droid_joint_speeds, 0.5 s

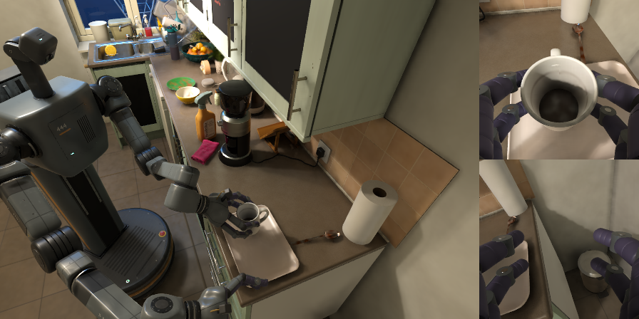R joints 54 19 -6 42 -108 55 -138, 971 -245 125, 74 55 -38, 50 -83 -23, 90, tips 22 -55 176, 22 54 176, -22 54 176, -22 -55 176. L joints 42 -15 -22 79 138 89 -43, 830 18 102, 70 45 -56, 54 -84 -1, 62, tips 22 41 175, 22 -40 175, -22 -44 176, -22 45 175. Torso joints 618. Camera 1009 -495 879, -29 68 -68, 92 40 1

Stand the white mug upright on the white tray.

[0.00, 0.00, 0.00, 0.00, 0.00, 0.00, 0.00, 0.40, 0.000, 0.000, 0.000, 0.000, 0.000, 0.000, 0.000, 0.000, 0.000, 0.000, 0.000, 0.000, 0.20, -0.01, -0.03, -0.45, 0.12, -0.23, 0.17, 0.69, 0.000, 0.002, -0.001, 0.000, 0.000, 0.000, 0.000, 0.000, 0.000, 0.000, -0.002, -0.002, 0.000]
